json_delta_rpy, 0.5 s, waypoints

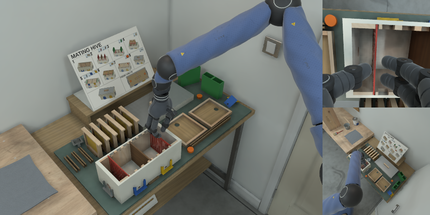R 354 -876 187, 5 1 -100, 97 22 5, 14, tips 0 -19 176, 15 17 178, -15 17 178. Base. Camera 818 -18 1189, -36 -65 -66, -87 49 -1

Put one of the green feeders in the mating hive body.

{"arm": {"position": {"x": -27.4, "y": -15.7, "z": 10.3}, "rotation": {"roll": 0.7, "pitch": -0.4, "yaw": 15.6}, "grip": 0.46, "thumb": {"thumb_x": 0.0, "thumb_y": -32.1, "thumb_z": 0.1}, "index": {"index_x": 0.0, "index_y": 30.9, "index_z": -0.8}, "middle": {"middle_x": 0.0, "middle_y": 31.1, "middle_z": 0.0}}, "base": {"forward": -0.2, "left": 0.1, "turn_left": 0.0}}
